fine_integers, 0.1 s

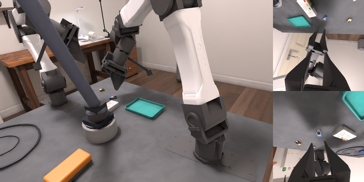R 202 91 55, -35 44 -83, -74 -67 -4, 30. L 114 160 185, 59 -50 -63, 61 79 -6, 34. Camera -283 -348 340, 73 52 -44, 54 -84 -9
20237,9089,5508,-25302,11092,7546,3001,11412,16004,18473,7139,21779,-4170,3401

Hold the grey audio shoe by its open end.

19795,9443,3783,-25347,11188,7730,3028,11413,16006,18471,7139,21779,-4169,3401
